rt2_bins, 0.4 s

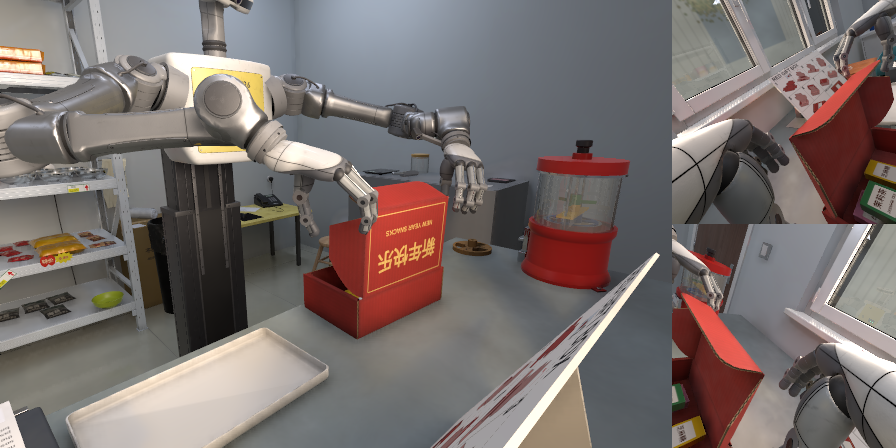R 702 -170 1020, 10 28 -96, 86 45 22, 69, tips 12 8 134, 25 94 135, 7 94 135, -11 94 132. L 717 158 1000, 4 -29 -96, -79 58 -21, 69, tips 12 -9 134, 25 -94 135, 6 -94 135, -12 -94 131. Base. Camera 1089 -572 1165, -68 69 -25, 71 70 0

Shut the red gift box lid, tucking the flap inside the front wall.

0 128 128 117 128 129 127 84 128 128 128 128 128 128 128 128 128 128 128 128 128 128 128 128 128 128 86 128 128 128 128 128 128 128 128 128 128 128 128 128 128 128
